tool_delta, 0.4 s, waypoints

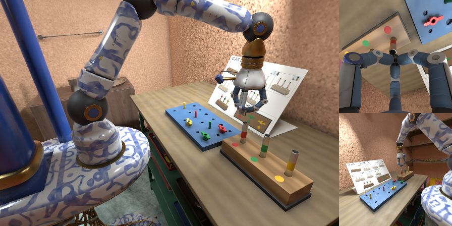R 230 280 526, -1 100 0, 59 0 81, 7, tips 0 -12 131, 10 5 131, -10 5 131. Base. Camera 456, -3 45 89, 100 6 0

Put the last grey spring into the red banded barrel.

R491497508500499500493t500505497i493496495m505496496 B500500500
